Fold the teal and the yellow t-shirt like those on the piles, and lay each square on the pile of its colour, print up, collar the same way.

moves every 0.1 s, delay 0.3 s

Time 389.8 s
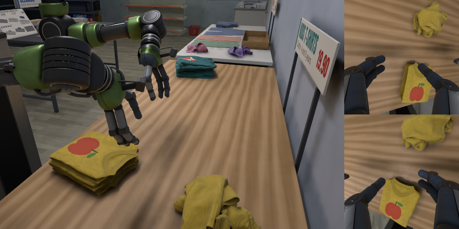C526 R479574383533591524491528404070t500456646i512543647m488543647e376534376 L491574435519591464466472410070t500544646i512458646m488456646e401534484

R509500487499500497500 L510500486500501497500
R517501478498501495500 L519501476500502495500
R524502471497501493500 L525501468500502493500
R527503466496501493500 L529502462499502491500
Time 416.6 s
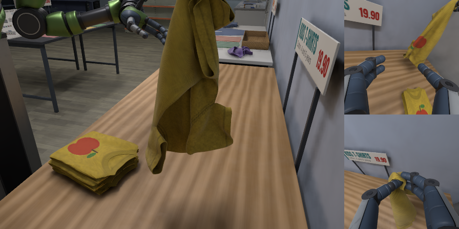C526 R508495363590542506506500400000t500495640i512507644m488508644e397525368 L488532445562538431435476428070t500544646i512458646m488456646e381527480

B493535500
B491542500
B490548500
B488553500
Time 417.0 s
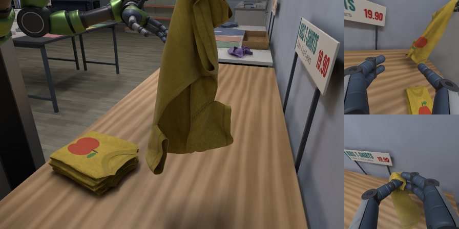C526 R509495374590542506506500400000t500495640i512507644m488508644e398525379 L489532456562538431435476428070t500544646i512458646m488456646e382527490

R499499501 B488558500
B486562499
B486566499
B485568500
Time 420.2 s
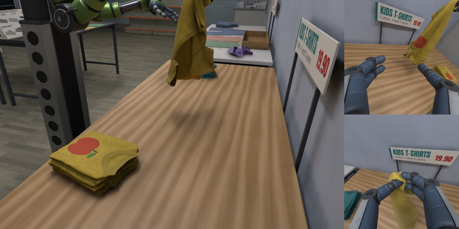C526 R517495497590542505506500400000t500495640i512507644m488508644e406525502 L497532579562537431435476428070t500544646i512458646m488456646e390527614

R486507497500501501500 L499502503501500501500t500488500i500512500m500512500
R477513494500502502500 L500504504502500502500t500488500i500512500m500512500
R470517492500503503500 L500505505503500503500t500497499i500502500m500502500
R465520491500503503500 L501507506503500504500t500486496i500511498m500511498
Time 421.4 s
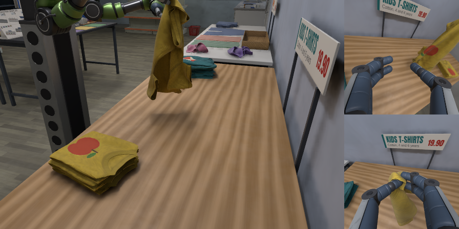C526 R494511492587550499499500400000t500495640i512507644m488508644e382529511 L498538583558548434437475427039t500529645i512473647m488472646e394528614

R478534515501503506500 L501510505504500504500
R483534518501503507500 L502510504504500504500
R486535521501502506500 L502510503504500505500
R490535522500502506500 L502510502503500504500
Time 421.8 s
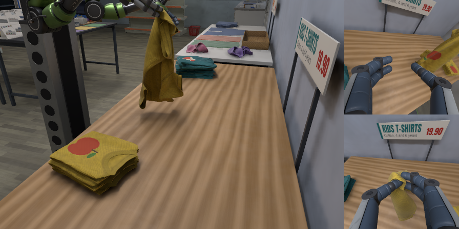C526 R486522495583555495494500400000t500495640i512507644m488508644e371529517 L499541585555554437439475425040t500529646i512472647m488472647e396528614

R493536523500502506500 L501510502503500504500
R497536524501502506500 L501511502503500504500
R500536524501502506500 L501510501503500504500
R503536524501502506500 L501511500503501503500
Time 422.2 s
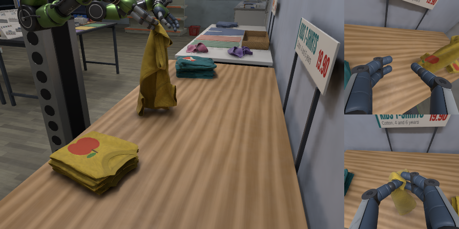C526 R482533502579561493492500400000t500495640i512507644m488508644e362527520 L500545586552559439440475424040t500529646i512472647m488472647e398528615

R506535523501502506500 L502511499503501503500
R509536522501502505500 L502511498503501503500
R511536520501502505500 L502511498503500503500
R513536518501502505500 L501511497503500502500
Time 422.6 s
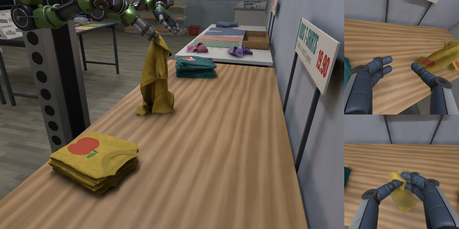C526 R483545509574566492489500401000t500495640i512507644m488508644e358526518 L500549586550563440440475424040t500529646i512472647m488472647e399528616

R515535517501501504500 L501511497503500502500
R518535515501501504500 L501511496502501502500
R519535514500501504500 L501512496502501502500
R521535512500501503500 L501512495502501502500
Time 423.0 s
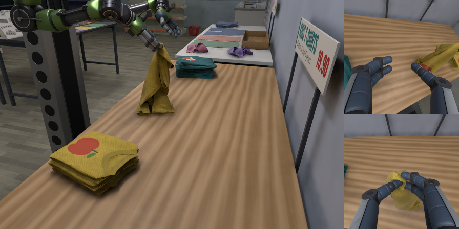C526 R488558515570571491487500401000t500495640i512507644m488508644e361527515 L501553585548567442441476423040t500529646i512472647m488472647e401529616

R522534511500501503500 L502512495
R525533508 L502512494502501501500
R526532507 L501513494503501501500
R527532504501500501500 L501513493503501502500
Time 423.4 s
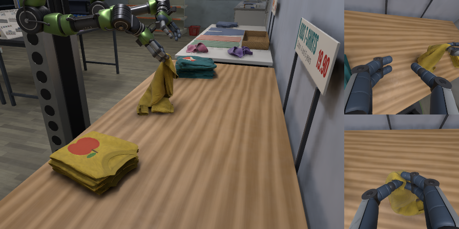C526 R494569520567573490486500401000t500495640i512507644m488508644e368528513 L502557584545569443441476423040t500529646i512472647m488472647e402529617

R528531502 L501514493
R529530499 L501514492502501502500
R531528496500499499500 L501515492502501502500
R531527494500499498500 L502514492503501501500
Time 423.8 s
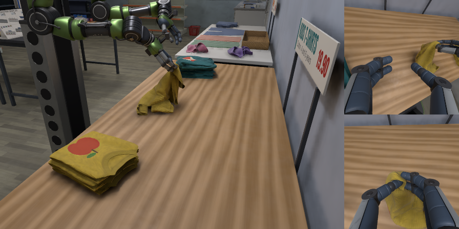C526 R504580521566574490485500401000t500495640i512507644m488508644e378529512 L503561582544571445440477423040t500529646i512472647m488472647e403529617

R532526492 L502514492502501501500
R532525491500499498500 L502514491502501501500
R533524489499498498500 L501514491502501502500
R533523488499498497500 L501514490502501502500
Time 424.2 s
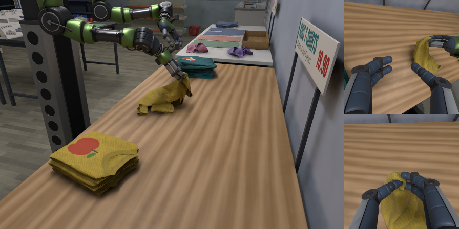C526 R514590520567573491486500401000t500495640i512507644m488508644e390529512 L504567579542573446440478423040t500529646i512472647m488472647e405529618

R533522488 L501514491502501502500
R528518489500499498500 L501512492502501501500
R522513491 L501510494
R512508494
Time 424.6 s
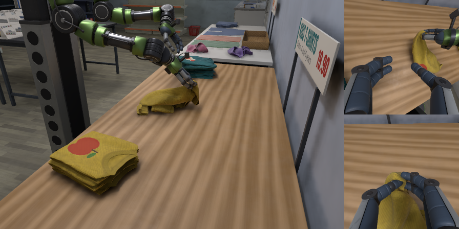C526 R525598517569572492488500401000t500495640i512507644m488508644e404526510 L505571576539576448439478424040t500529646i512472647m488472647e407529618

L499502498501500500500
hold
hold
hold
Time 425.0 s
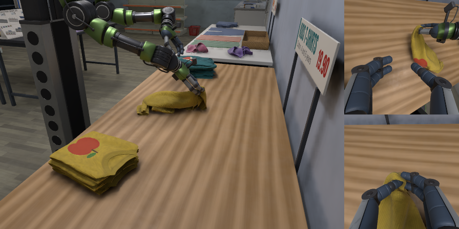C526 R531602514570571492489500401000t500495640i512507644m488508644e413523509 L505574575539576448439479424040t500529646i512472647m488472647e408529618

hold
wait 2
L499499500
R499498501e498507500 L499498500e501506500
Re495513501 Le501511500
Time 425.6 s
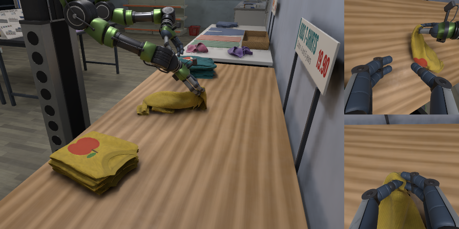C526 R531602514570571492489500401000t500495640i512507644m488508644e413523509 L505574574539577449439480423040t500529646i512472647m488472647e408529618

Re492519501 Le501517500
Re491523501 Le501520500
Re491526501 Le501523500
Re491528501 Le502525500
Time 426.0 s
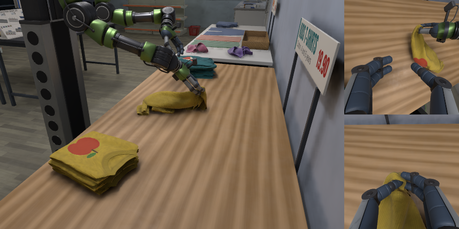C526 R531602514570571492489500401000t500495640i512507644m488508644e412527509 L505574574539577449439480423040t500529646i512472647m488472647e408532618

Re491529501 Le503526500
Re492529501 Le503527500
R500499499500500499500e493528500 Le504526500
Re494526500 Le504525500
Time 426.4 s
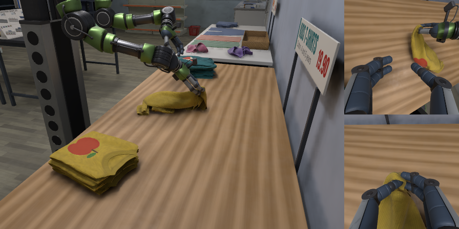C526 R531602514570571492489500401000t500495640i512507644m488508644e408535509 L505574574539577449439480423040t500529646i512472647m488472647e408540618

Re496523500 L499500500e504522500
R499499500e497519500 Le504519500
Re498515500 Le504514500
hold
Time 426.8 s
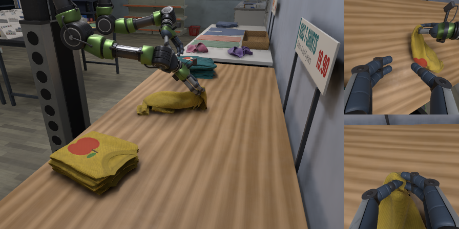C526 R532602514570571492489500401000t500495640i512507644m488508644e406544509 L505574574539577449439480423040t500529646i512472647m488472647e409548618

hold
hold
R499500500
hold
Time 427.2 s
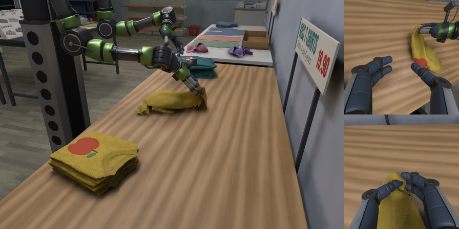C526 R531602514570570492489500401000t500495640i512507644m488508644e405548510 L505574574539577449439480423040t500529646i512472647m488472647e409551618

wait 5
R500497505500499500500 L499500503
R501493511500497500500 L499499505501499500500
R502489519500495500500 L500499509501498499500
R503486525500494500500 L500498512502498499500
R503484529500493500500 L501499515502497499500
R503484531500492500500 L501498516503497499500
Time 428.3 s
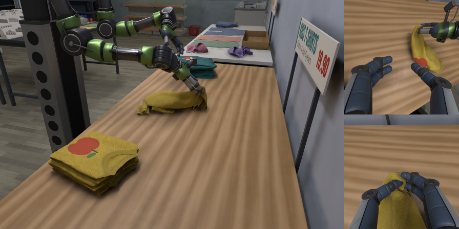C526 R532601516571570493491500400000t500495640i512507644m488508644e406548510 L505574575539577449439480423040t500529646i512472647m488472647e409551618

R502485532500492500500 L501498516503497499500
R502487533501492500500 L501498516503497499500
R501490534501492501500 L501498516503497499500
R501493534500491501500 L501498517503497498500
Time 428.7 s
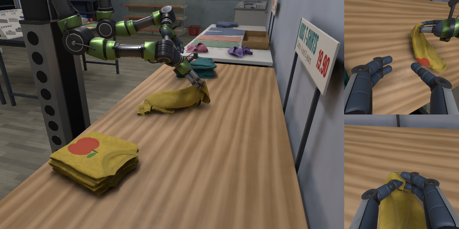C526 R533596526571571499499500400000t500495640i512507644m488508644e408547511 L506574580541578452442482421040t500529646i512472647m488472647e408551618

R500497534500491502500 L501498518503496498500
R499501535500491502500 L501498518503496498500
R497504534500492503500 L501498518503496499500
R497507534500493503500 L501498518503497499500
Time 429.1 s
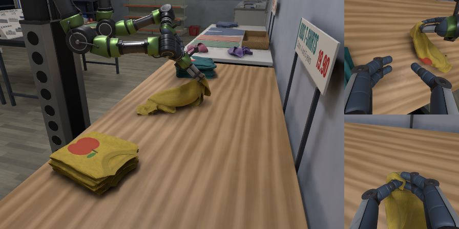C526 R534593537570571505508500400000t500495640i512507644m488507644e410547513 L506573586544579456444486418040t500529646i512472647m488472647e408551618

R496510533500493503500 L501498518503497499500
R496513532500494503500 L501498519503496498500
R496516531500494503500 L501498519503496498500
R497517530500495502500 L501498520503496498500
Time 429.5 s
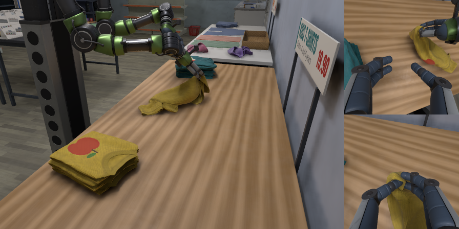C526 R533595548567573511517500401000t500495640i512506644m488507644e414545516 L507573592547579461447489416040t500529646i512472647m488472647e407551617

R497519529500495502500 L501497520503496498500
R496520527500496502500 L501497521504496499500
R497518522500497502500 L501498518503496499500
R497515517499497501500 L501499514503497499500
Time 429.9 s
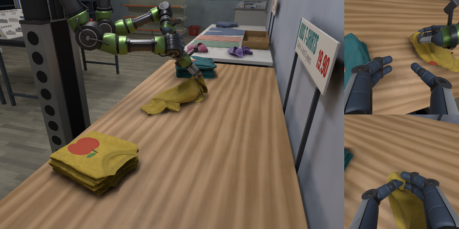C526 R532600559564575515523500403000t500495640i512506644m488507644e417544519 L508572598550579465451493413040t500529646i512472647m488472647e407551617

R498508510 L500499508
R498503505500499500500
hold
hold
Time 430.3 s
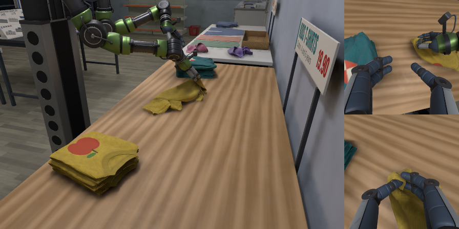C526 R532606566562577517527500404000t500495640i512506644m488507644e420542521 L509572604552580470454496411040t500529646i512472647m488472647e407551617

hold
hold
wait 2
R499499499 L498499499
hold
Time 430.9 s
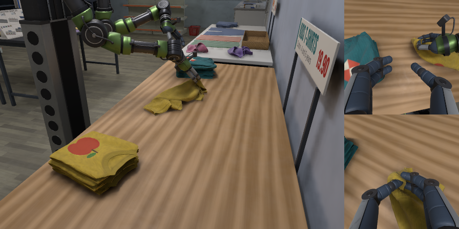C526 R531607566562577517527500404000t500495640i512506644m488507644e420542521 L509572605552580471455497411040t500529646i512472647m488472647e407551617

hold
R498502501
R498505502500501501500
R497510505499501502500
R496513506499502503500
R496516507499502504500
R495517508499502504500
R496514507499502504500
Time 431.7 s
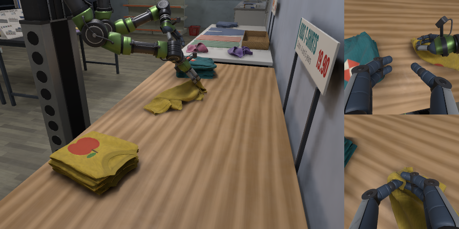C526 R531609567561578517526500404000t500495640i512506644m488507644e421542522 L508572605552580471455497411040t500529646i512472647m488472647e406551617

R496511505
R497506503
R498503501
hold
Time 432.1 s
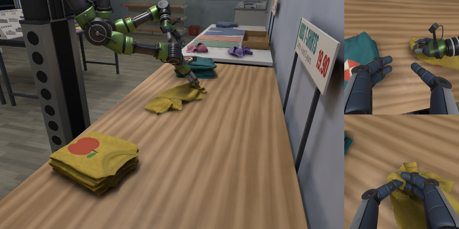C526 R530614570558581514524500403000t500495640i512506644m488507644e423540524 L508572605552580471455497411040t500529646i512472647m488472647e406551617

hold
hold
hold
hold
